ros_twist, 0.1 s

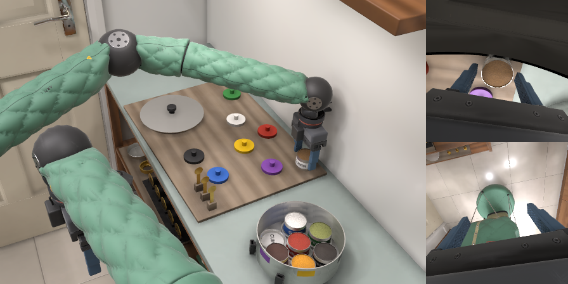R 348 -101 261, 0 0 -100, 0 -100 0, 110. L 1000 113 45, 0 0 -100, -12 -99 0, 72. Base. Camera 283 -725 975, 35 69 -63, 89 -45 1

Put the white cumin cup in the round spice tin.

right_twist: {linear: {x: 0.000, y: 0.000, z: 0.000}, angular: {x: 0.00, y: 0.00, z: 0.00}}
right_gripper: {position: 0.110}
left_twist: {linear: {x: 0.004, y: 0.000, z: 0.000}, angular: {x: 0.00, y: 0.00, z: 0.00}}
left_gripper: {position: 0.032}
cmd_vel: {linear: {x: 0.000, y: 0.000}, angular: {z: 0.00}}
